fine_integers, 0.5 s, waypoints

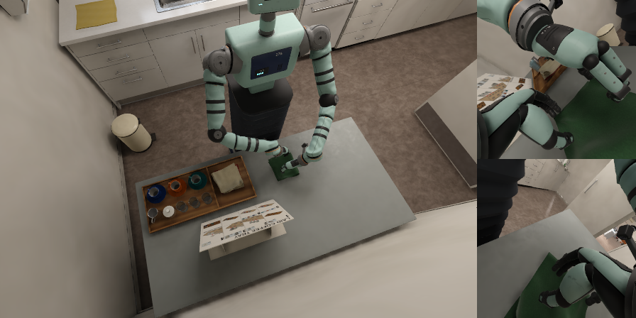R 346 8 892, 0 -6 -100, -1 100 -6, 39, tips 13 13 105, 18 65 105, 4 65 105. L 441 9 895, 0 -7 -100, 0 100 -7, 39, tips 13 -14 104, 18 -65 105, 3 -65 105. Base. Camera 772 -377 2066, -38 11 -92, 32 95 -2
34573,769,89205,-118,31392,-1008,3950,1295,1324,10479,1782,6546,10526,362,6521,10550,44066,946,89545,-23,31361,-1068,3912,1267,-1362,10432,1750,-6522,10487,313,-6547,10484,0,0,0

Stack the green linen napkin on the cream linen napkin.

34997,5765,88835,-122,31402,-52,4027,1307,1266,10482,1779,6589,10527,362,6532,10557,44055,5745,89226,92,31385,-169,3931,1298,-1346,10432,1747,-6545,10489,312,-6540,10488,12,18,0
